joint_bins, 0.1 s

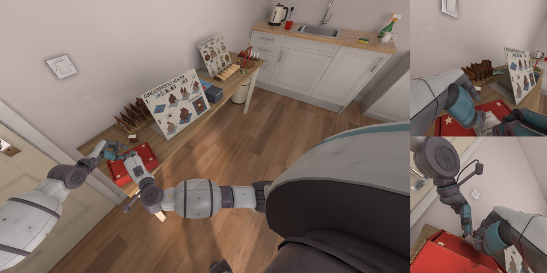R joints 29 23 -56 107 -63 -61 87, 654 12 880, 80 0 -60, 60 -8 80, 0, tips 21 51 153, 29 67 154, 6 66 154. L joints 57 41 -64 93 58 -22 48, 739 26 875, 2 -69 -72, -98 14 -16, 14, tips 21 -34 153, 23 -82 155, 9 -55 93. Torso joints 533. Base. Camera 135 -45 1507, 53 -38 -76, -58 -81 0

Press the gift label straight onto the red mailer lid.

128 128 128 128 128 128 128 0 128 128 128 128 128 128 128 128 128 128 128 128 128 128 128 128 29 128 128 128 128 128 128 128 128 128 128 128 128 128
